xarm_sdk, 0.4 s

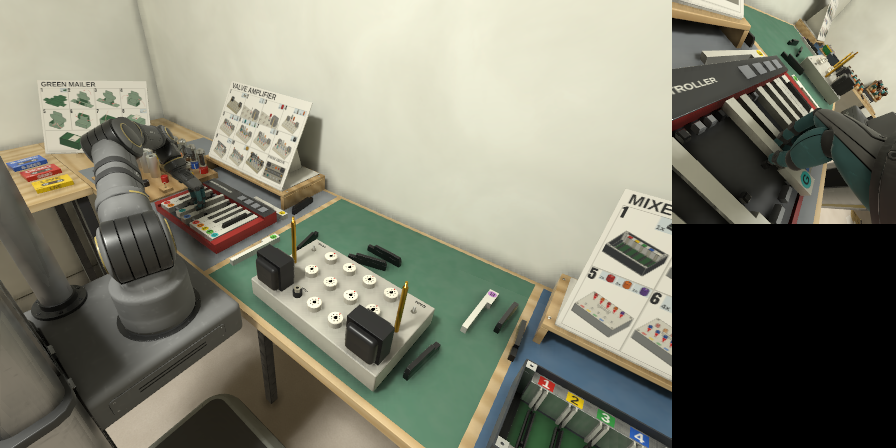R 357 362 51, 1 2 -100, 9 -100 -2, 7, tips 13 30 106, 19 51 107, 3 49 106. Base. Camera -87 -539 610, 65 51 -56, 64 -77 5
arm.set_servo_cartesian([357.0, 362.2, 51.3, -179.1, -0.8, 4.9])
arm.set_gripper_position(73)
arm.move_thumb(13.2, 30.3, 105.7)
arm.move_index(19.0, 50.5, 106.7)
arm.move_middle(2.6, 49.1, 106.0)
base.move(0.0, 0.0, 0.0)

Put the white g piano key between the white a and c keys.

arm.set_servo_cartesian([357.1, 362.5, 51.3, -179.0, -0.9, 4.9])
arm.set_gripper_position(118)
arm.move_thumb(13.2, 27.7, 105.0)
arm.move_index(18.8, 53.5, 106.5)
arm.move_middle(2.5, 50.5, 106.3)
base.move(0.0, 0.1, 0.0)
